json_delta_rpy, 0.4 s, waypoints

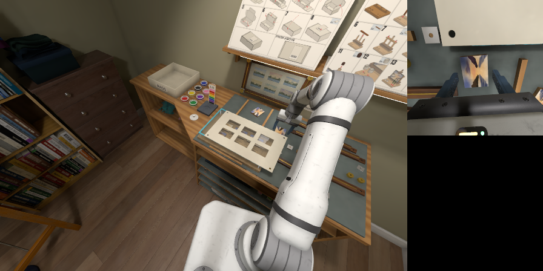R 680 -95 859, 0 0 -100, 24 97 0, 72. Base. Camera -4 173 1526, 59 19 -78, 30 -95 0

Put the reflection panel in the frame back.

{"arm": {"position": {"x": -0.7, "y": 0.2, "z": -14.1}}, "base": {"forward": -0.3, "left": 0.0, "turn_left": 0.0}}
